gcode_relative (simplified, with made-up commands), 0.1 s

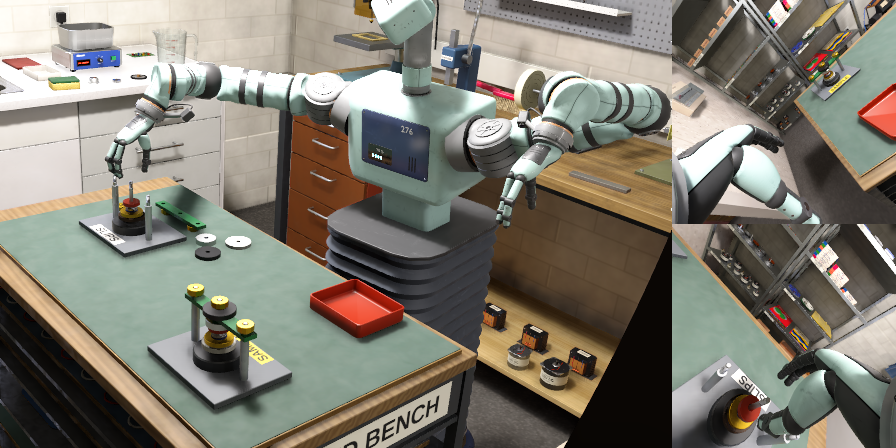R 563 -344 161, 1 0 -100, 99 -13 1, 47, tips 13 9 105, 20 69 106, 5 70 105. L 397 459 282, 0 0 -100, -100 0 0, 81, tips 13 10 103, 18 -89 104, 3 -90 105. Camera 1547 996 767, -72 -57 -40, -64 76 7

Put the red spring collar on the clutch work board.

T1 G91 G1 X0.3 Y-0.3 Z-0.8 A0.0 B0.0 C0.0 S47.5
